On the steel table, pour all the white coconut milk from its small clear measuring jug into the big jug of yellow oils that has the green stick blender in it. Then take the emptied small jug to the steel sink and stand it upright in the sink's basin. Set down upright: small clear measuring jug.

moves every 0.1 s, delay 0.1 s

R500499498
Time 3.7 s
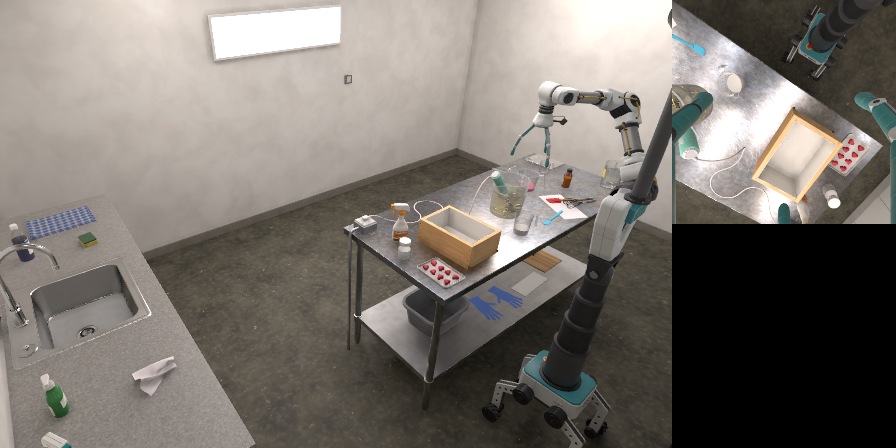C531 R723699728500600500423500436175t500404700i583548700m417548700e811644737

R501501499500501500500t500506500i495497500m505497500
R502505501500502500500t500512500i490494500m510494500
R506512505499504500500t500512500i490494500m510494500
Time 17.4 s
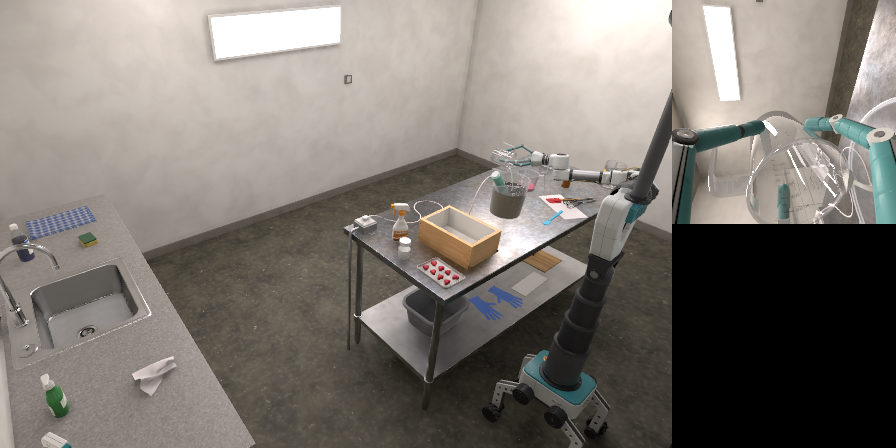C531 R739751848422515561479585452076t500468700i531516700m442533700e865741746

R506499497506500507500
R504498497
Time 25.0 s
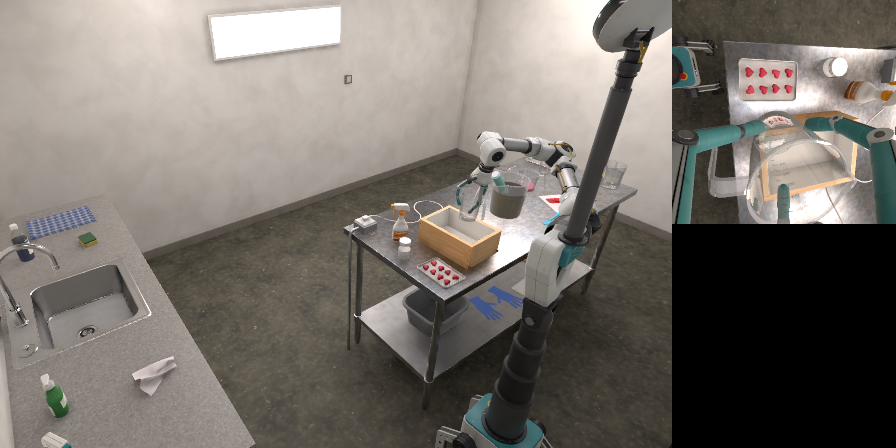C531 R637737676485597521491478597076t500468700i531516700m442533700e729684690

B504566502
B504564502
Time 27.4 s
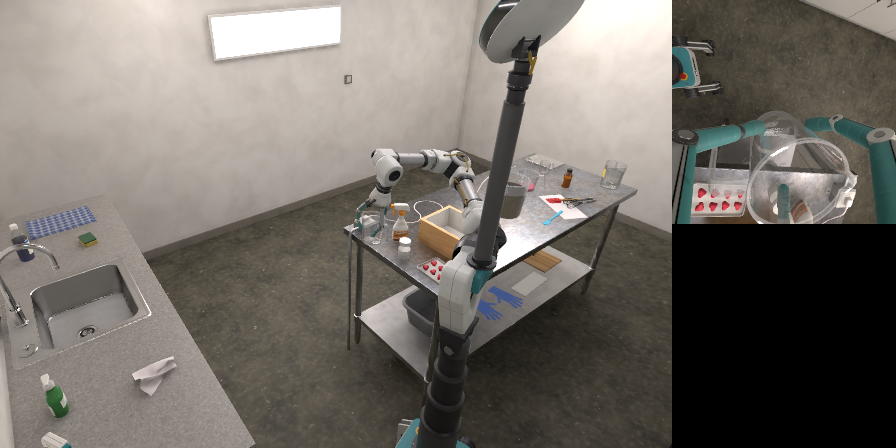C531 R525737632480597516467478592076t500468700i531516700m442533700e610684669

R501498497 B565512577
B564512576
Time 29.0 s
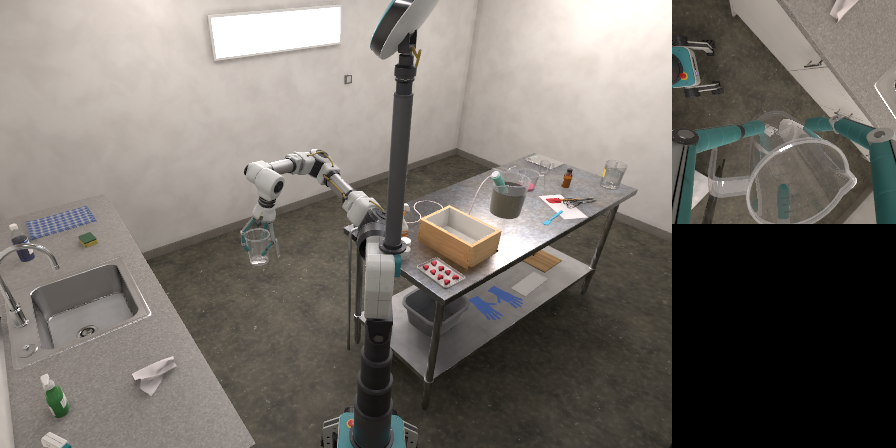C531 R422736597474597504424478561076t500468700i531516700m442533700e476684675

B525467529
B530463533
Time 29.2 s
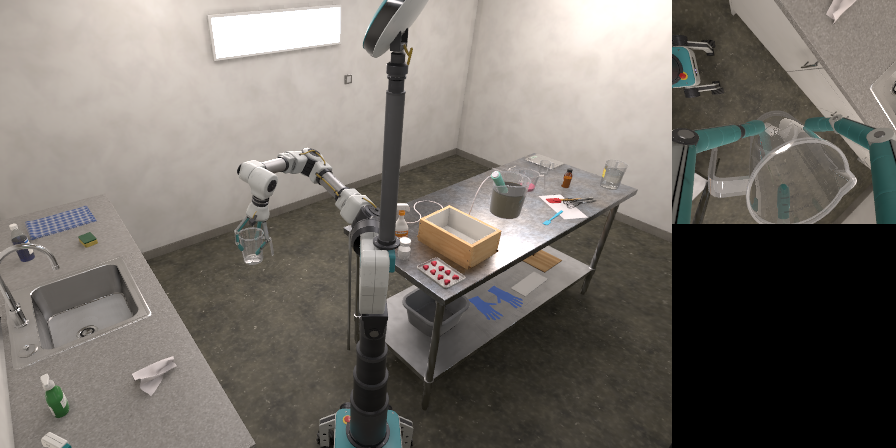C531 R415737600474597503422478559076t500468700i531516700m442533700e467685679

B533459537
B536455540
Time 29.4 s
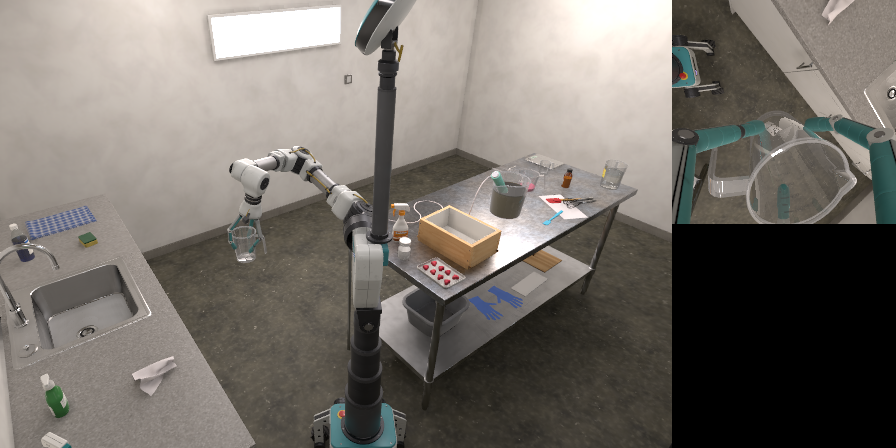C531 R407736603474597501419478555076t500468700i531516700m442533700e455685684

B539452543
B541450546
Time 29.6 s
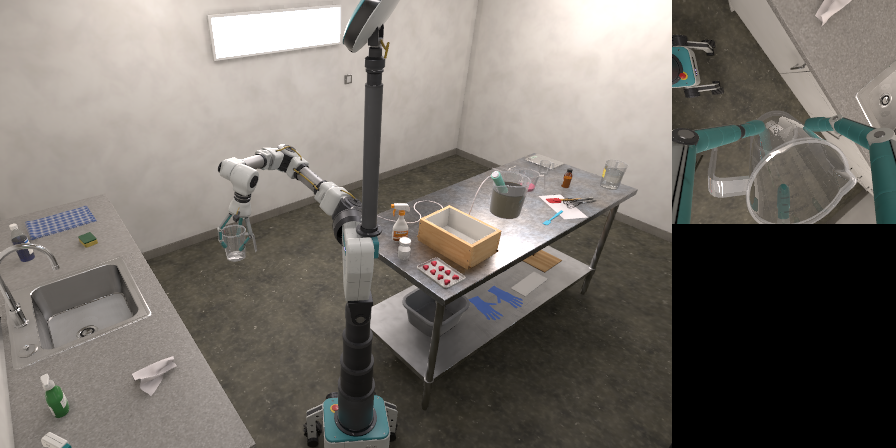C531 R397737605474597499416478550076t500468700i531516700m442533700e440685689

B542448548
B543446549
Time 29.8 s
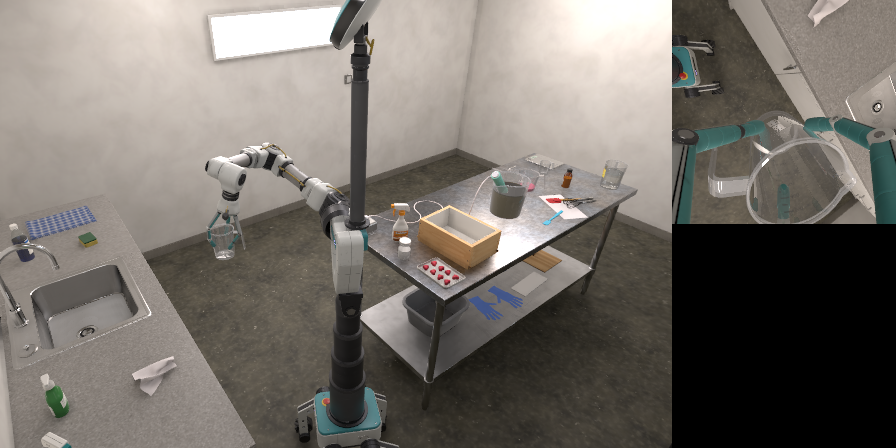C531 R385737607474597498413478543076t500468700i531516700m442533700e422684693

B544445549
B545445549
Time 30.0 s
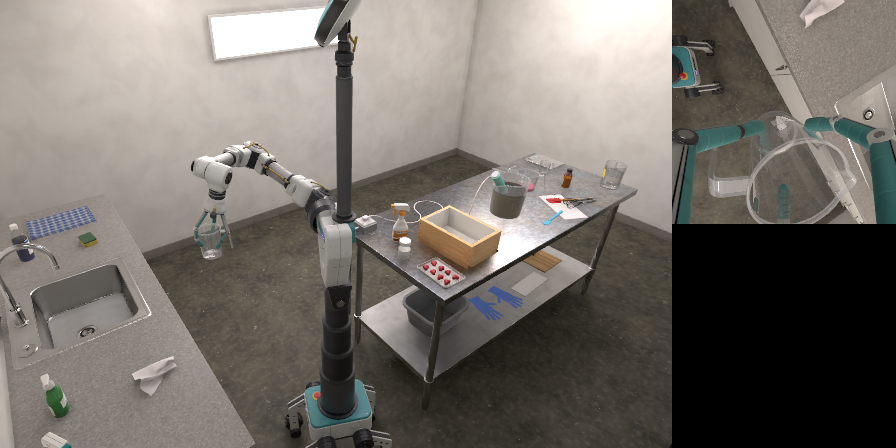C531 R373737608475597496410478537076t500468700i531516700m442533700e403684697

B545445549
B543447548
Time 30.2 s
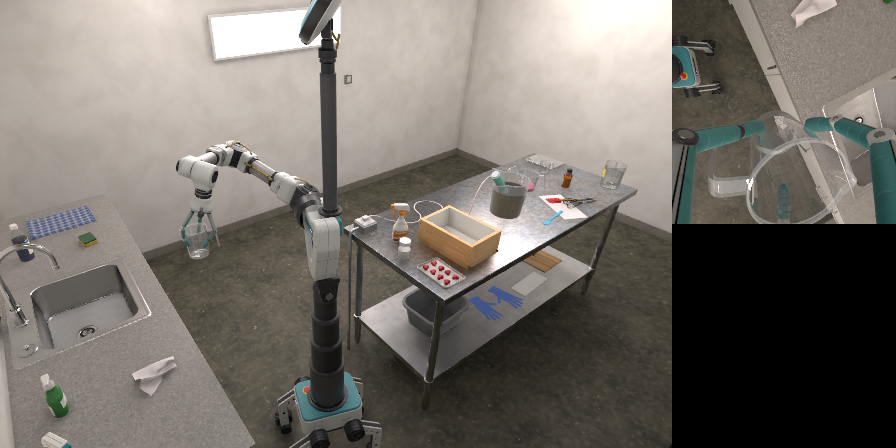C531 R360737608475597494407478530076t500468700i531516700m442533700e383684699

B541449547
B540451545
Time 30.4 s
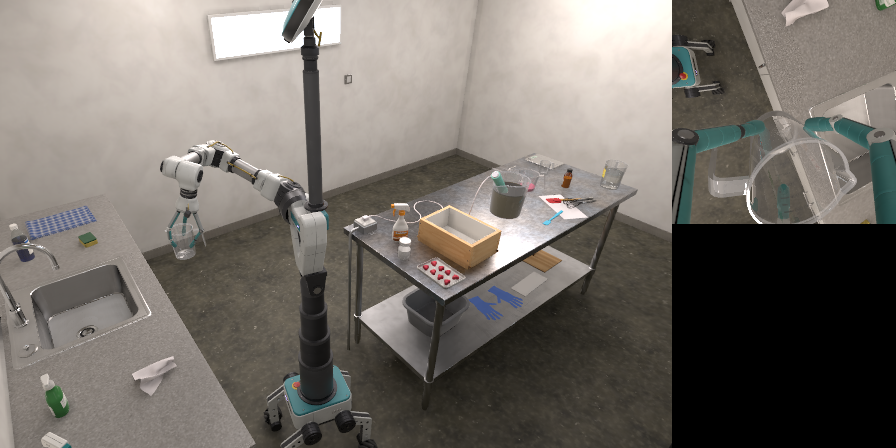C531 R347737608476597492405478523076t500468700i531516700m442533700e363684699

B538453542
B534456539
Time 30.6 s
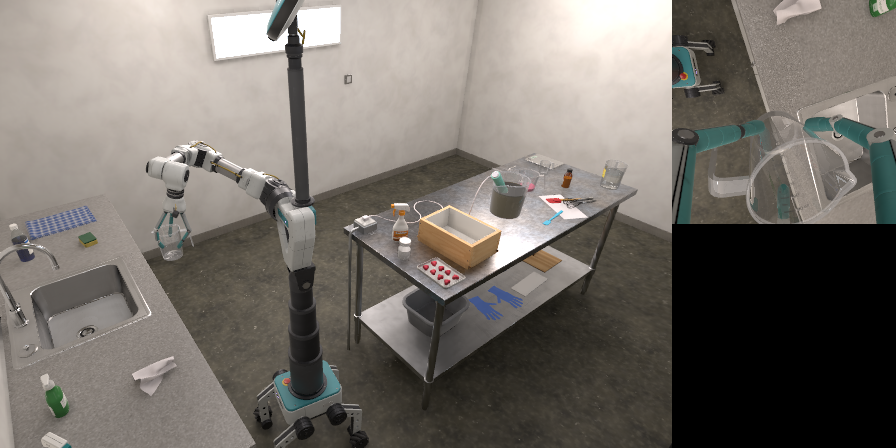C531 R335737606476597490404478516076t500468700i531516700m442533700e345684698

B531460535
B528465531
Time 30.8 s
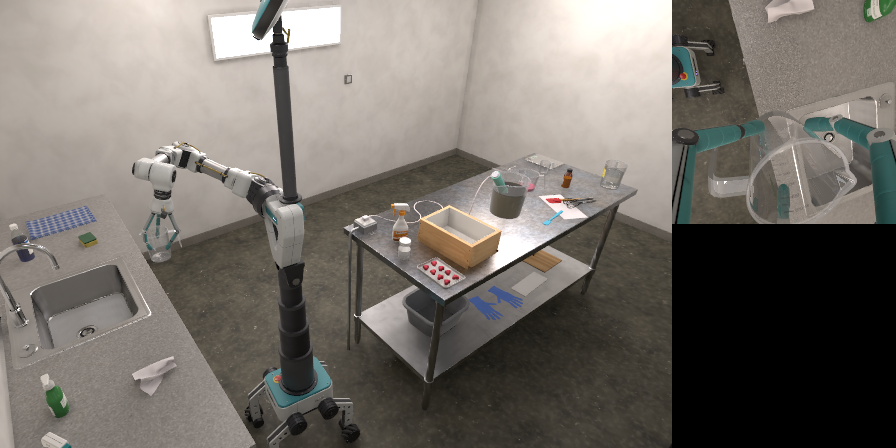C531 R325737603477597489403478510076t500468700i531516700m442533700e329684696

B524470527
B519475523
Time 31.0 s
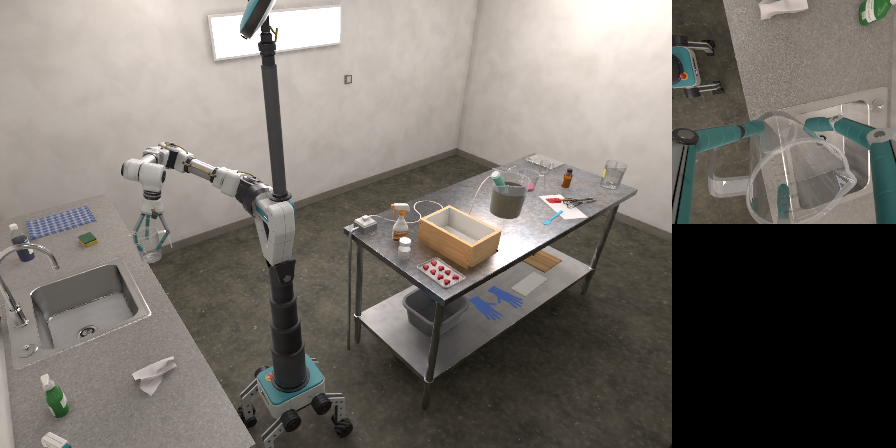C531 R317737602478597488403478505076t500468700i531516700m442533700e316684694

B515480518
B511486512
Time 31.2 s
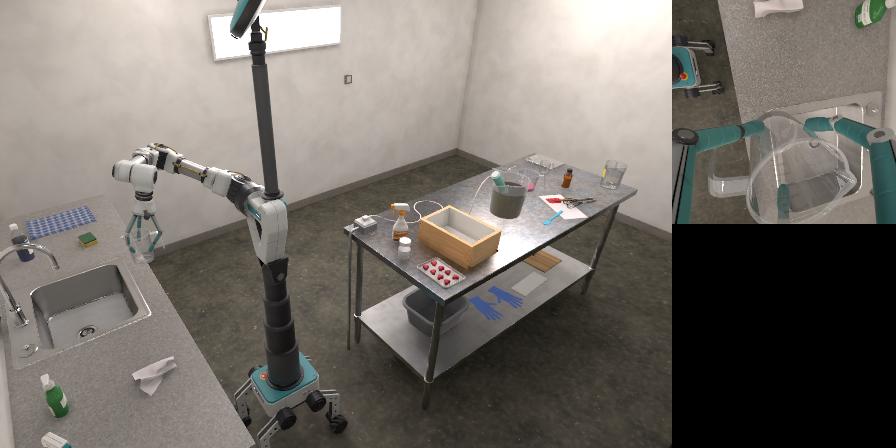C531 R311737600478597487402478502076t500468700i531516700m442533700e307684692

B506492507
hold
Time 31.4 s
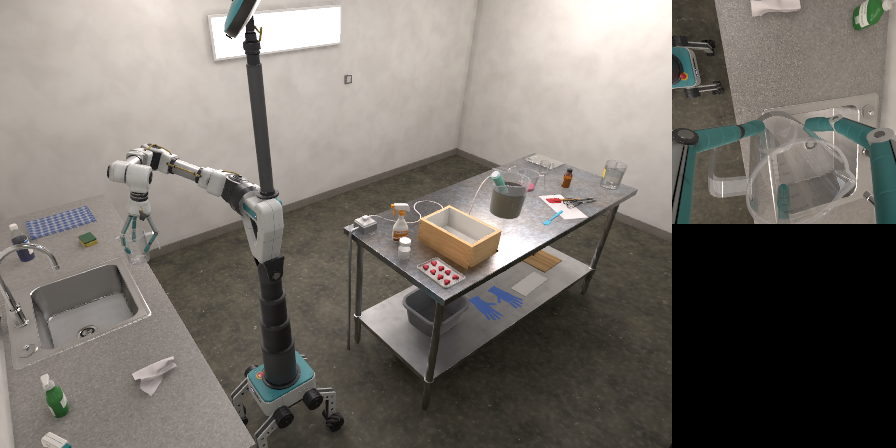C531 R308737598478597486402478500076t500468700i531516700m442533700e302683690

hold
hold
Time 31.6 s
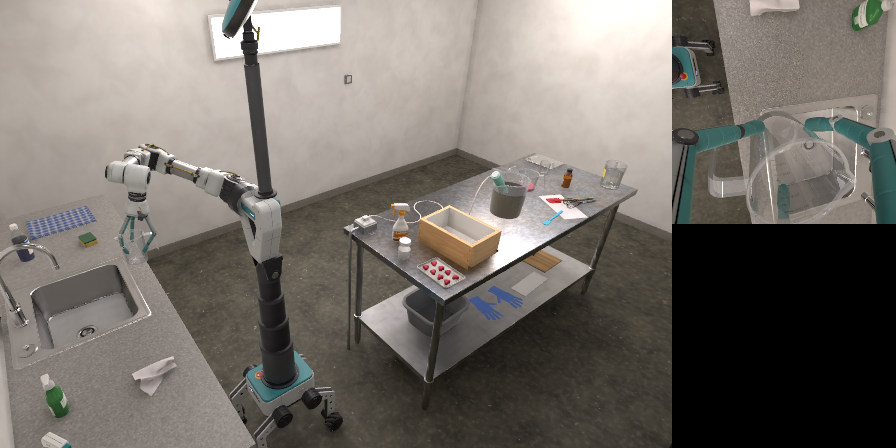C531 R307737598478597486402478499076t500468700i531516700m442533700e301683690

hold
hold
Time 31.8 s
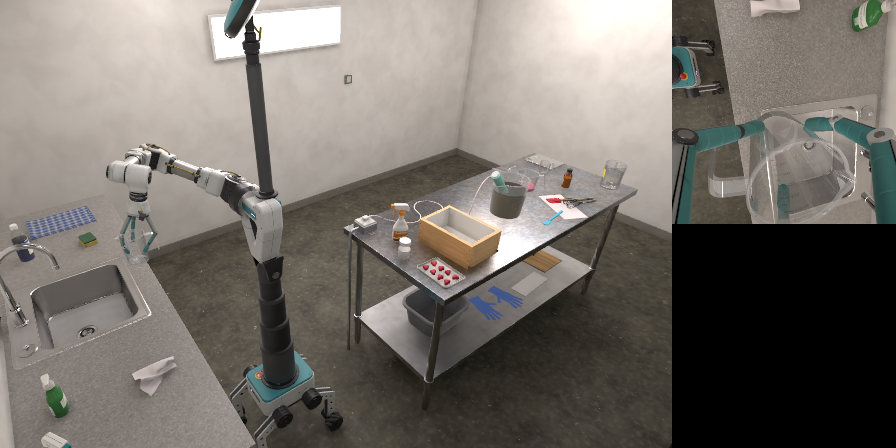C531 R308736598478597486403478499076t500468700i531516700m442533700e301684690

hold
hold
